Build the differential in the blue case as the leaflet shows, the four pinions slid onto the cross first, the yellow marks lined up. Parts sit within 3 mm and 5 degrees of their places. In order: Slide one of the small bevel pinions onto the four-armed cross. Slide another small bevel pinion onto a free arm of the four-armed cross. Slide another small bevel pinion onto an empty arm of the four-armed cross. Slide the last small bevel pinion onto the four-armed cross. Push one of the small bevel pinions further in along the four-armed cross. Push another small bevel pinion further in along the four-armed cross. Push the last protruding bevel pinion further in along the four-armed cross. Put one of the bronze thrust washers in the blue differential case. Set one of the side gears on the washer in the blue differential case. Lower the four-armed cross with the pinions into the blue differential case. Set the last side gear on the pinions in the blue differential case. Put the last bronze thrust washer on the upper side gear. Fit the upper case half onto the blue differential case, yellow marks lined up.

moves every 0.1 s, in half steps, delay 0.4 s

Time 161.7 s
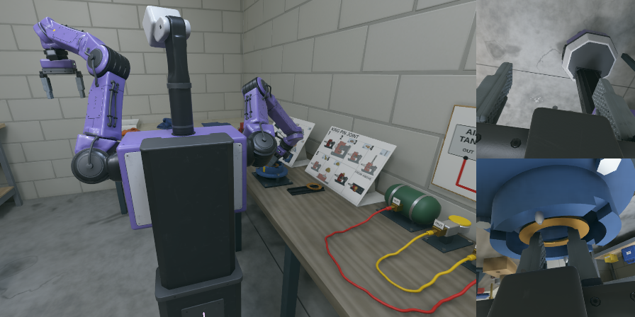C520 R543617551453583529446499416028e517516498 L339518479500600500596500527094e405492435

hold
hold
R500504500498500500500
hold
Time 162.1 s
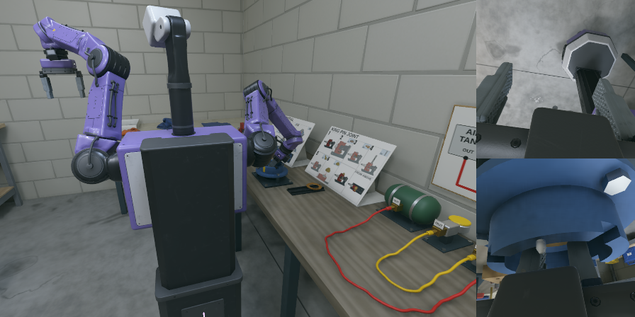C520 R543621551453583529446499416028e518518500 L339518478500600500596500527094e405492435

hold
R500502500498500500490
R500500500498500500490
R500500500498500500490
R500494500
R500480498
R500462498
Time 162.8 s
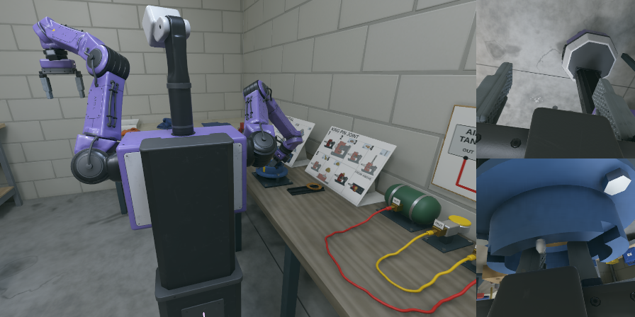C520 R543621551453584529446499416018e518518500 L339518478500600500596500527094e405492435

R498430498e482462473
R491400498500500500497e471448462
R472384492500500500497e455438447
R449384485e443436437
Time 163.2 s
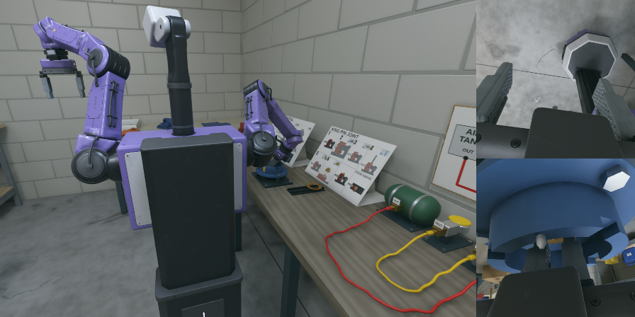C520 R543620551453584529446498416018e518518499 L339518478500600500596500527094e405492435

R425394478e430440428
R412402475e425446423
R417420478e433458429
R432438481e446470443
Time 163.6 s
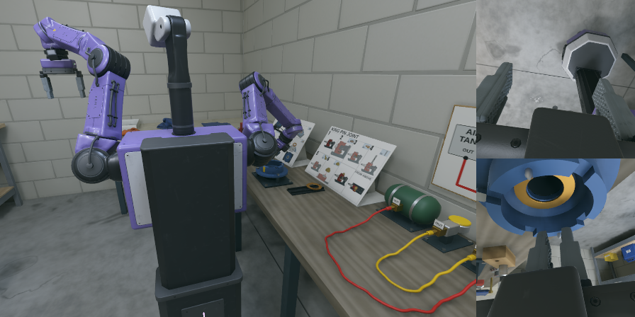C520 R541604551453584529446499416015e514510494 L339518478500600500596500527094e405491435

R459464489
R480484494
hold
hold
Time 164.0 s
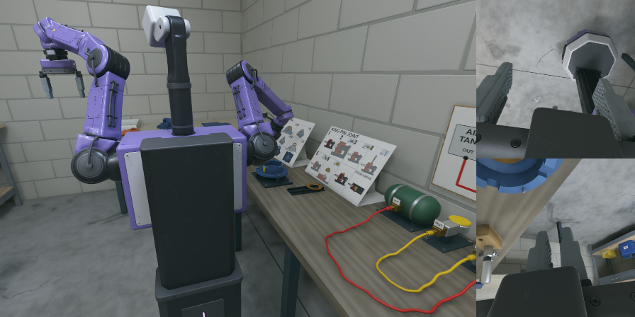C520 R527588547454584529445499416015e502501481 L339518478500600500596500527094e405492435

hold
hold
B501500500
B506500500
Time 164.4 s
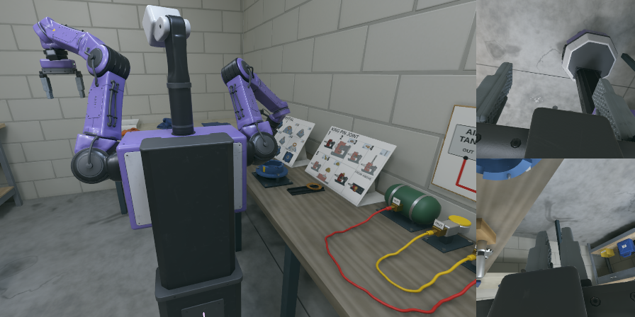C520 R524585546453584529446498416015e498499477 L339518478500600500596500527094e405491435

B513500500
B520500500
B526500500
B533500500
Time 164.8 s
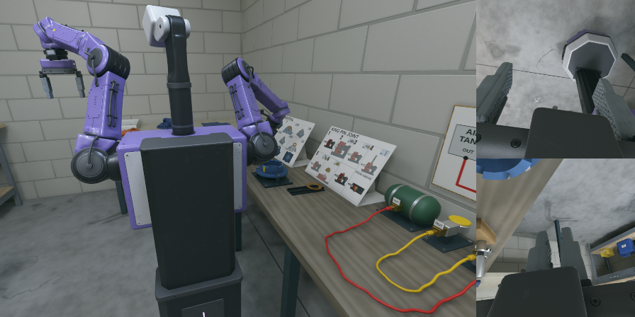C520 R523585546453584529446498416015e498499477 L339518478500600500596500527094e405491435

B539500500
B545500500
B550500499
B555500499
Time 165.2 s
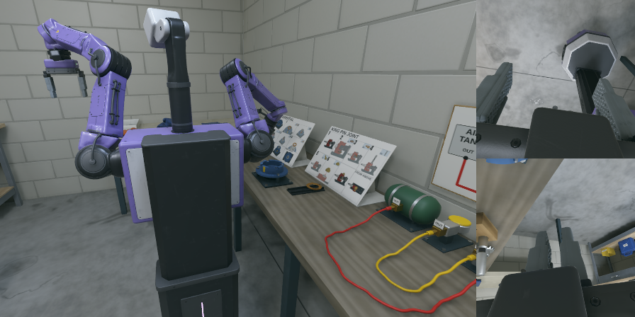C520 R521585555453584529446498416015e496499484 L336518487500600500596500527094e403491442

B559500500
B563500500
B567500500
B570500499
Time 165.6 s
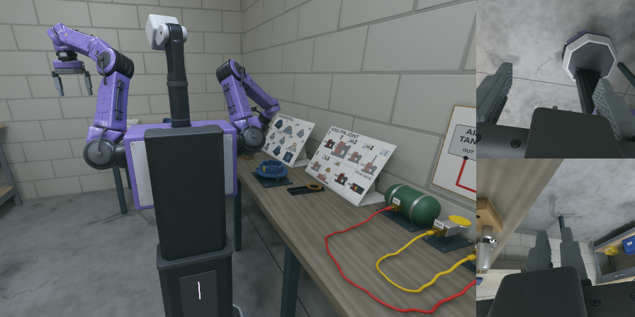C520 R516585573453584529446498416015e491499502 L331518506500600500596500527094e398491460

B572500500
B574500500
B575500500
B575500499
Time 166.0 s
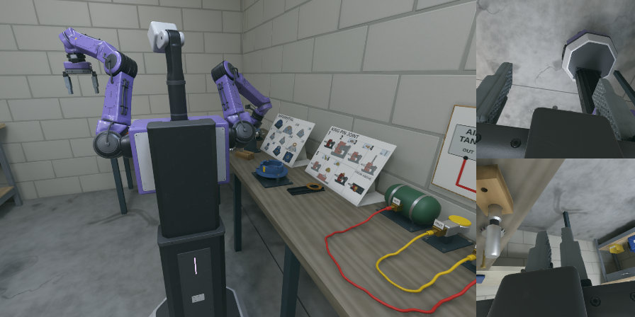C520 R509585599453584529446498416015e484499528 L324518532500600500596500527094e391491485

B575500499
B574500499
B573500500
B570500500
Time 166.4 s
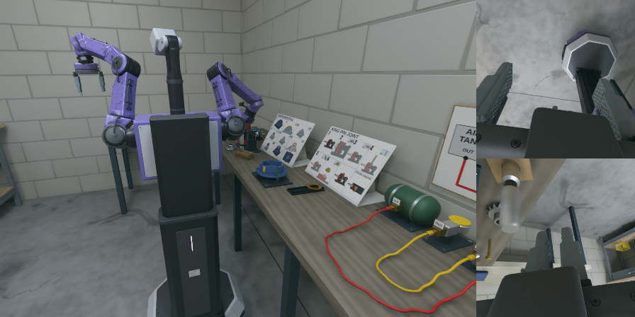C520 R500585630453584529446498416015e476499558 L315518563500600500596500527094e382491515

B568500500
R500498498 B564500499
B561500500
B556500500
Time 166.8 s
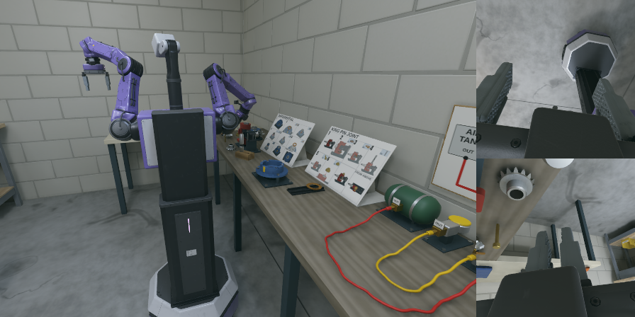C520 R492585660453584529445498416015e467499588 L307518593500600500596500527094e374491546

B551500500
B546500499
B540500500
B534500500
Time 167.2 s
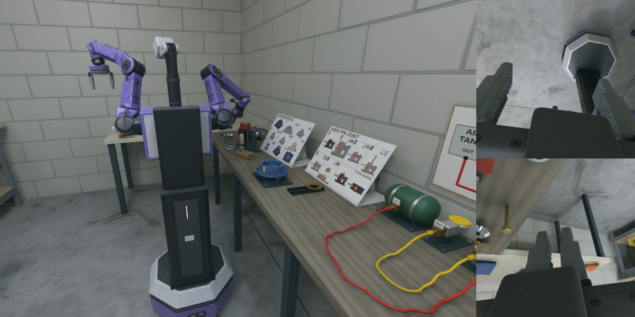C520 R485585686453584529445498416015e460499614 L300518619500600500596500527094e367491572

B528500500
B522500500
B515500500
B508500500
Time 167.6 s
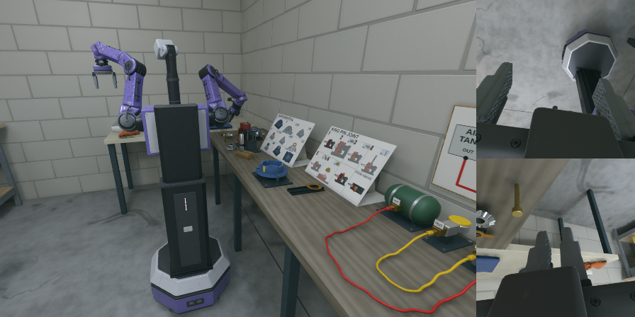C520 R480585704453584529445498416015e454499633 L295518638500600500596500527094e361491592

hold
hold
hold
hold
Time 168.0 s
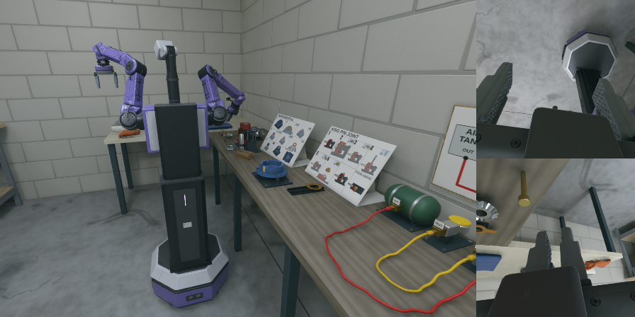C520 R477585712453584529445498416015e452499643 L293519646500600500596500527094e359491601

hold
R491500535502512500506
R484498567502524500512
R476496602504536501500e479526525
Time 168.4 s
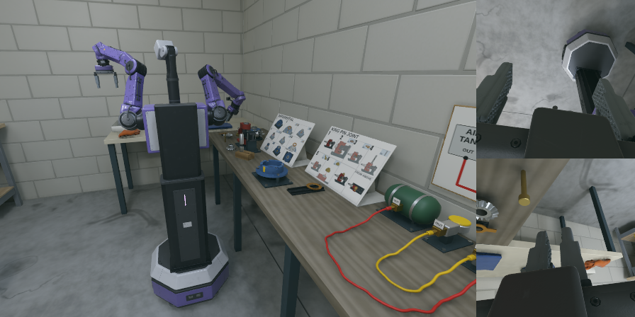C520 R478585712453584529445498416015e452499643 L293518645500600500596500527094e358491602

R472498621502544502506e473534533
R469500634504550501500e479534533
R467500637504552501506e487532534
R471500634504552501500e486538538
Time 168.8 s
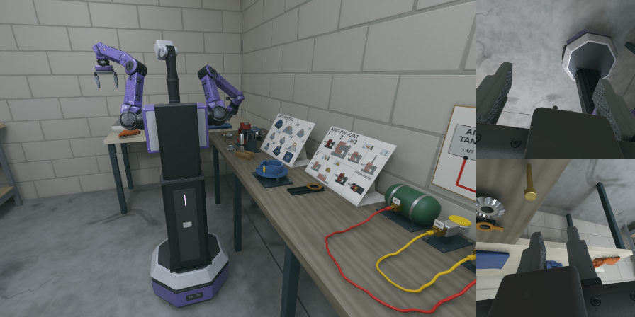C520 R476585718456583533439499421027e451499644 L293518645500600500596500527094e358491602

R474502631504552501506e479550542
R484516620504552501500e475560545
R492530609506552501506e475564545
R510550588506552501500e479566544
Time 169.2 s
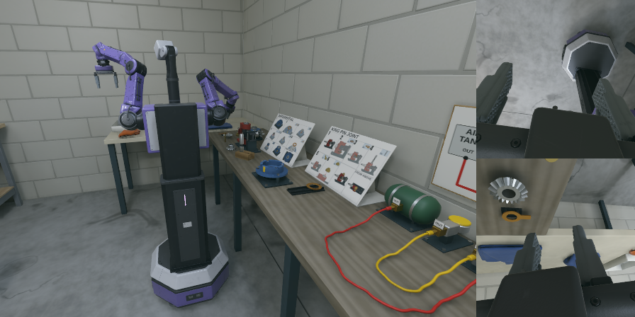C520 R471585739466583544420499440039e448505650 L293518646500600500596500527094e358491602

R526568568506552501506e483568541
R542588548506552501500e487570540
R551600534506550499503e490570537
R550594521504542499500e493562530
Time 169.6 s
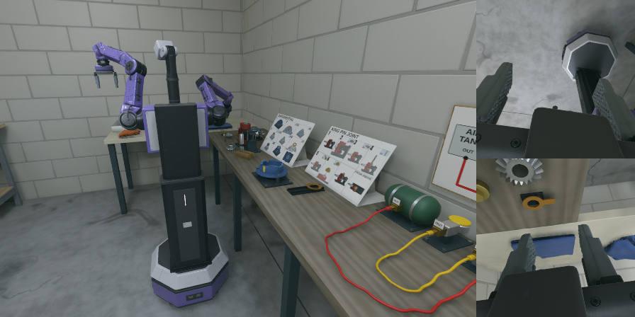C520 R468588758480582554406499465051e445513657 L293518646500600500596500527094e359491602

R542578513504534499500
R528548506502522500500
hold
hold
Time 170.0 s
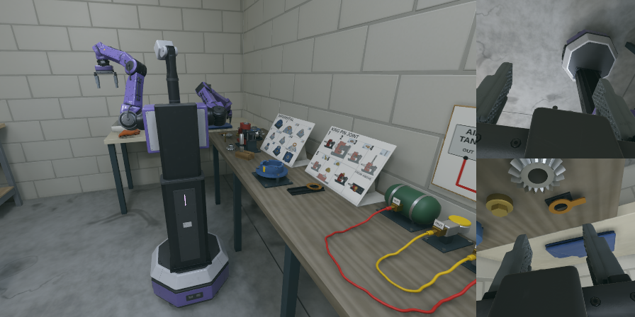C520 R475602767496580559400499493060e443525664 L293518645500600500596500527094e358491602

hold
hold
hold
R496528511500500500460
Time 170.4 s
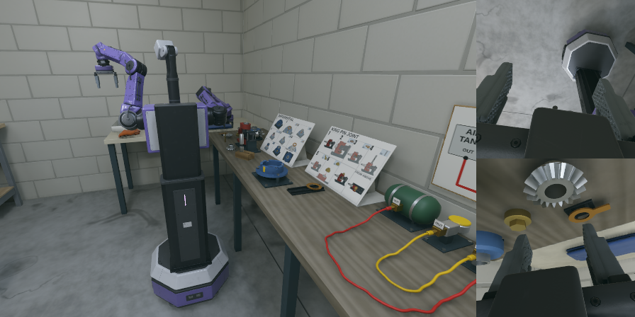C520 R479610768503580560400499505060e442531667 L293518646500600500596500527094e359491602

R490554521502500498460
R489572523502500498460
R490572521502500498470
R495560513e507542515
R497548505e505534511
